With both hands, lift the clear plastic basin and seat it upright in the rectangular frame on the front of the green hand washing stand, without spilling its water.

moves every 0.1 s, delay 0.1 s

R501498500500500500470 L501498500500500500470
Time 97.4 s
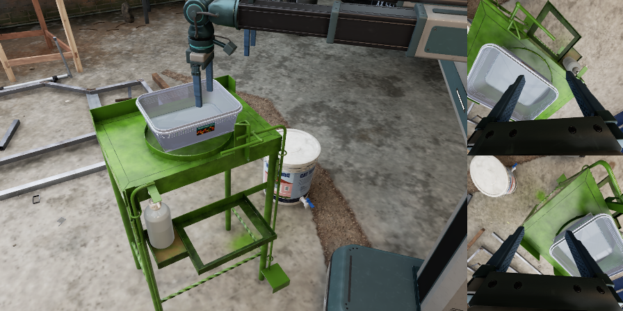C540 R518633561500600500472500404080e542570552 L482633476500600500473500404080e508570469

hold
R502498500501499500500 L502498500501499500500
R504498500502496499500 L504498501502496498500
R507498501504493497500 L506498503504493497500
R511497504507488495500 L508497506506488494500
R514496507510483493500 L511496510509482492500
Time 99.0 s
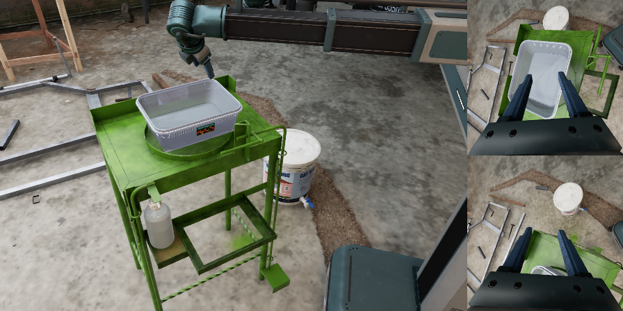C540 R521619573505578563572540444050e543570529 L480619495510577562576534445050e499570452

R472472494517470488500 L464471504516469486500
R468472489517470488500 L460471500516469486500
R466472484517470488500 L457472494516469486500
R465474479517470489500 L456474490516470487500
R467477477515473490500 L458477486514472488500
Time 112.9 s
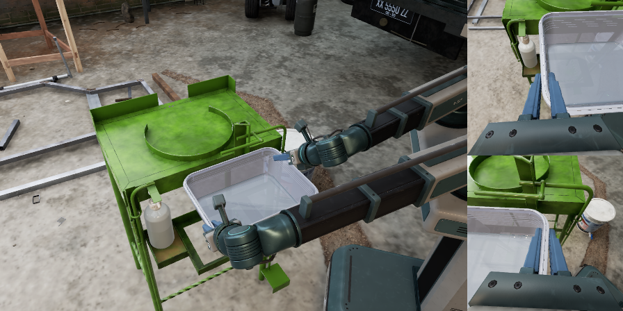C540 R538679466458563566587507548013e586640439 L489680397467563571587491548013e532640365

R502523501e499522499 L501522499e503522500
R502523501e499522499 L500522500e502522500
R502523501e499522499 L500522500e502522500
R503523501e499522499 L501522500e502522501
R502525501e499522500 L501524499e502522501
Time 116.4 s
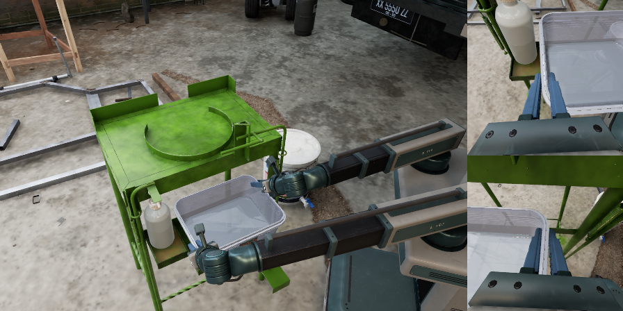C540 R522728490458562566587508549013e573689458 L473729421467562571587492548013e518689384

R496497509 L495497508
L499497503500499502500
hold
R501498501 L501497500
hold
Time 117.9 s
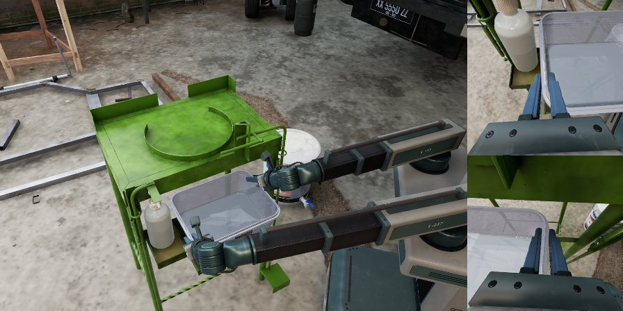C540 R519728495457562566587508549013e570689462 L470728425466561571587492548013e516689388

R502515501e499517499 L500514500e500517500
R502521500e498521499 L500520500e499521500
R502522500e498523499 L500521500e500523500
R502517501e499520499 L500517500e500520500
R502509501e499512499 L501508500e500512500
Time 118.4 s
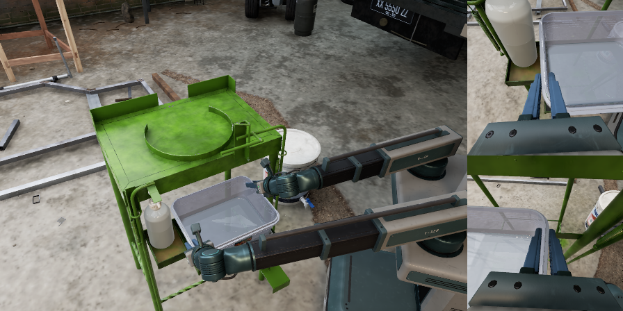C540 R519737495457561566587508548013e570698462 L470737425466561571587492548013e516698388

hold
hold
R501498500500500499500 L501498500500500501500
hold
hold
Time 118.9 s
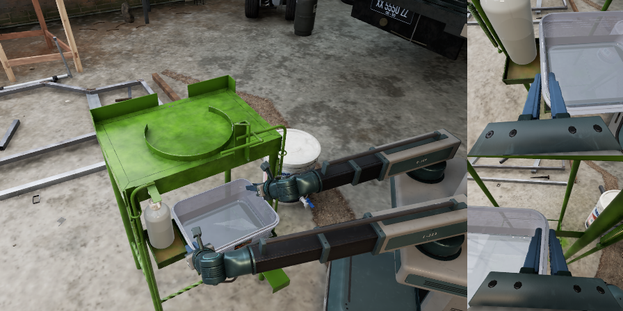C540 R519739495457561567587508549013e570701462 L470739425466561571587492548013e516701388

hold
hold
L501497500
hold
hold
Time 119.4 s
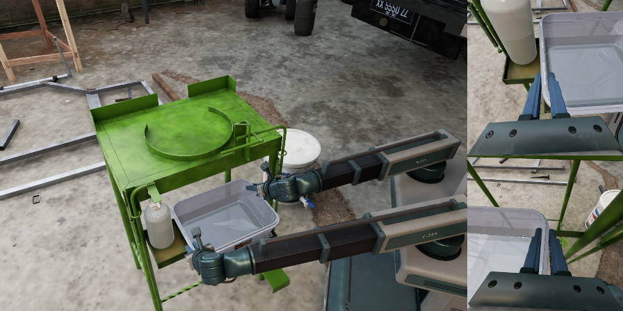C540 R519739495457561566587508549013e570700462 L470739425466561572587492548013e516700388

hold
R501498501500500500523 L501498501500500500523
hold
hold
hold
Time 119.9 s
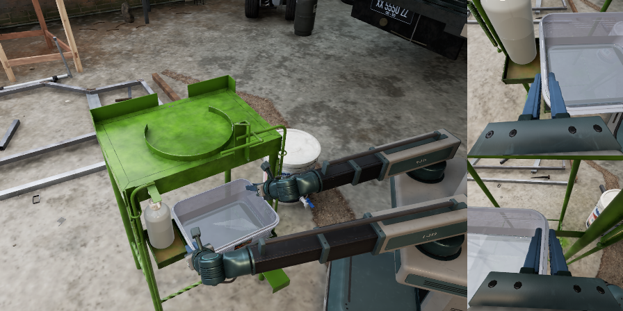C540 R519739495457561566587509549013e570700462 L470739425466561572587491548023e516700388

hold
R501499500
hold
hold
R502497500 L501497499500500501500
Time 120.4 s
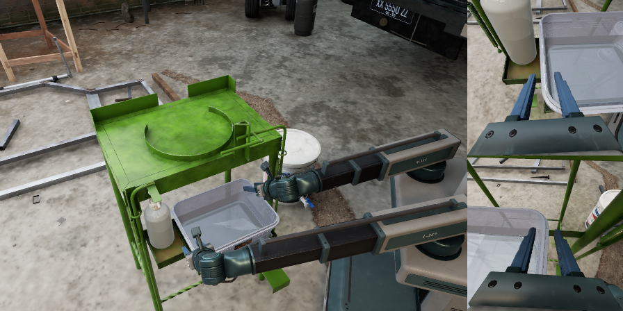C540 R519739495457561566587508549036e570700462 L470739426466561572587492548036e516700388

R503495498502500501500 L502494497501500502500
R506489492505501502500 L505488491505500504500
R511479481510501505500 L511478481510500506500
R516471472513500507500 L516471472513500507500
R521471466513500507500 L520471465513500507500
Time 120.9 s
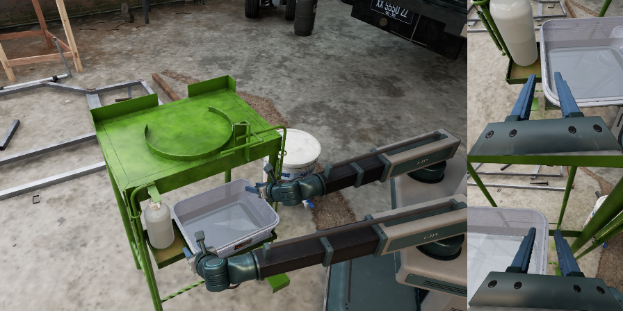C540 R521735491456554571587507549036e573700456 L472735421463554576587493548036e519700382

R524476464510500505500 L520476461510500505500
R526485463506500503500 L518485458506500503500
R529492463 L516491457503500502500
R532497465501500501500 L513496455
R534498468 L510498455
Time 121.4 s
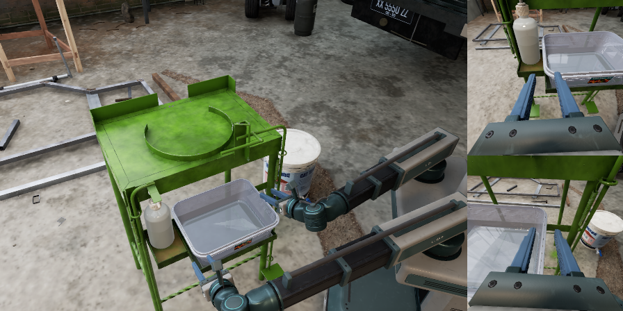C540 R534725471452539578586507550036e586700437 L482725400459539582588493547036e530700361

R533499472 L507499457
R528499478 L505498465
R519499487 L503498478
R510499494 L502498490
hold
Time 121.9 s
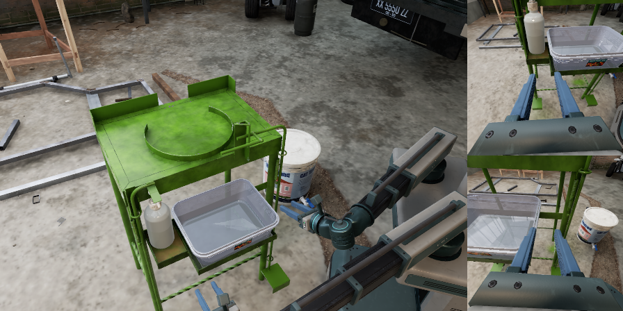C540 R549725458451538578586507550036e599701427 L485725380459538583588493547036e532701343

hold
L500498501
hold
hold
hold
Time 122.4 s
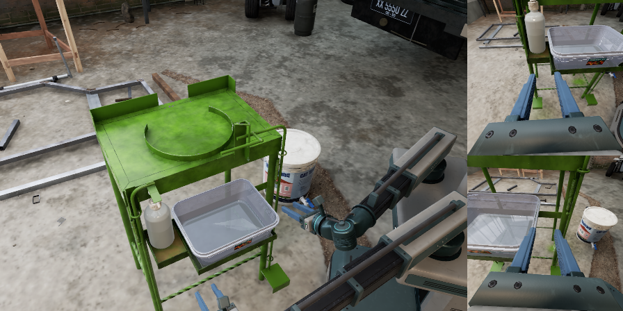C540 R550725457451539578586507550036e600701426 L485725379459539583588493547036e532701342

hold
hold
hold
hold
hold
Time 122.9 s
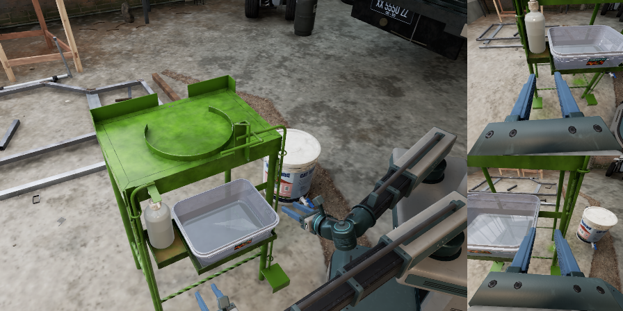C540 R550725457451539578586507550036e600701426 L485725379459539583588493547036e532701342

done
